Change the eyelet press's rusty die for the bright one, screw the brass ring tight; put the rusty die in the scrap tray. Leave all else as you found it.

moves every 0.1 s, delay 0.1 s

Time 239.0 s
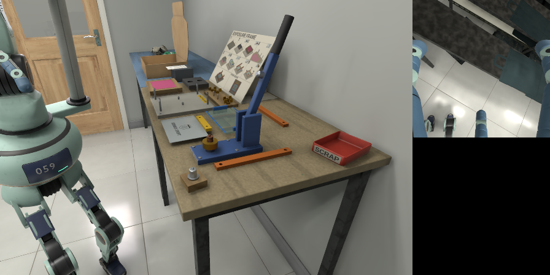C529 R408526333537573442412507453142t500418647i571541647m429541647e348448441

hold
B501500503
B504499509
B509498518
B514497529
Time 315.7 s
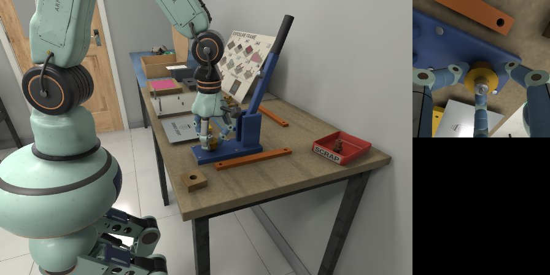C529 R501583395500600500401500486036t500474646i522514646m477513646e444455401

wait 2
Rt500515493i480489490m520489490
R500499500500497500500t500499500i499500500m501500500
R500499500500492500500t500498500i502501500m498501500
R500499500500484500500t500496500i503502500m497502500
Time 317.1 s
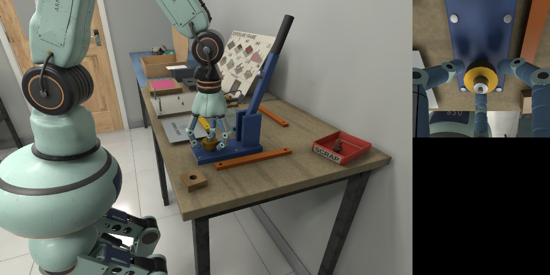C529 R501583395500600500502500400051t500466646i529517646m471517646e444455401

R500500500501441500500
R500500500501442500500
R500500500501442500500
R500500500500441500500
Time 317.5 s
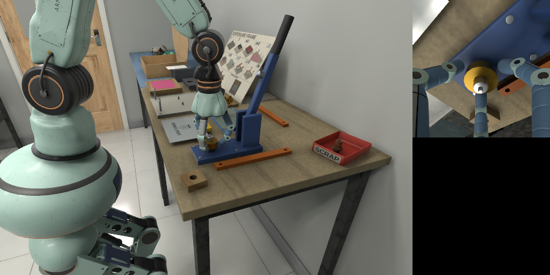C529 R501583395500600500578500438051t500467646i529517646m471517646e444455401

R500500500500442500500
R500500500501440500500
R500500500501441500500
R500500500500443500500
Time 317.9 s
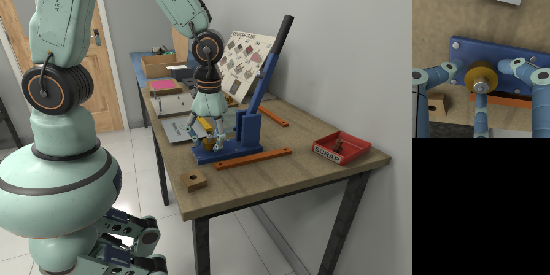C529 R501583395500600500598500520051t500467646i529517646m471517646e444455401

R500500500500441500500
R500500500501441500500
R500500500501441500500
R500500500500441500500
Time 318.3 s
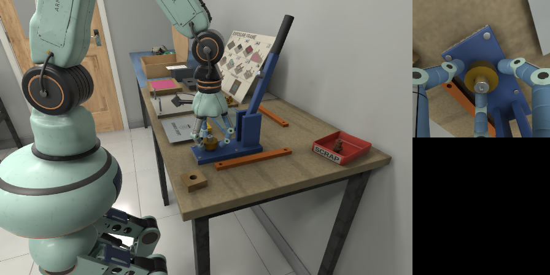C529 R501583395500600500556500583051t500467646i529517646m471517646e444455401

R500500500500442500500
R500500500501442500500
R500500500501441500500
R500500500500442499500
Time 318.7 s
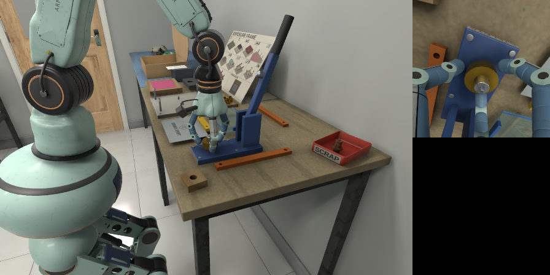C529 R501583395500600500472500596051t500467646i529517646m471517646e444455401

R499500500500441499500
R499500500500446500500
R500500500500467500500
R501500500500488500500
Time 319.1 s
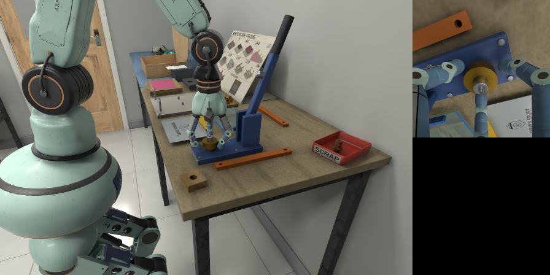C529 R501583395500600500407500537051t500467646i529517646m471517646e444455401

hold
hold
Rt500504500i496498500m504498500
hold
Rm504498500
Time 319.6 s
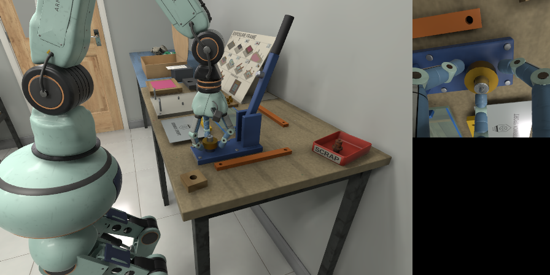C529 R501583395500600500406500533050t500467646i528516646m471516646e444455401

Rt500504500i496498500m504498500
Ri496498500m504498500
Rt500504500i496498500m504498500
Rt500504499i494496498m507496498
Rt500516493i480488489m521488489
Rt500526487i467481478m533481478
